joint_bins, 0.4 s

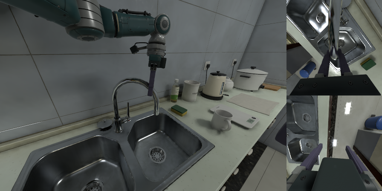R joints 93 5 -80 92 94 -100 88, 294 23 1132, 0 0 -100, 0 -100 0, 80. L joints 73 58 -68 67 83 -101 -29, 351 380 1046, -15 -4 -99, 57 81 -12, 23. Torso joints 680. Camera 146 80 1198, 45 79 -42, 87 -50 0

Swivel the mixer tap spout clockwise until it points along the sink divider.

128 128 128 128 128 128 128 255 123 137 129 155 131 128 129 0 128
